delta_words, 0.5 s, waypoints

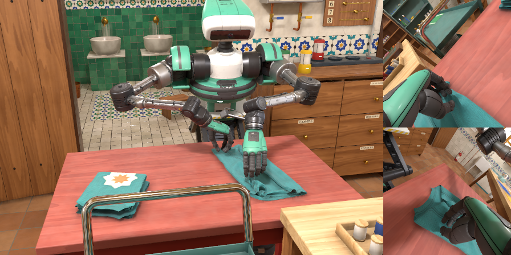R 104 605 1333, 8 100 2, 96 -8 28, 5, tips 15 37 124, 21 57 125, 4 58 125, -13 57 122, -28 59 110. L 179 589 1110, 0 100 0, 13 0 99, 15, tips 15 -33 124, 21 -61 125, 4 -63 125, -12 -62 121, -28 -64 109. Base. Camera 644, -1 36 93, 100 1 0

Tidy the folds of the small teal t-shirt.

R left 5 down 18 near 1 tipaway 0 close 5t500501500i500498501m500498501r500500500l501500500 L left 6 down 23 away 1 tipaway 0 close 15t501487496i500508498m500504498r500505500l500505500 B500500500
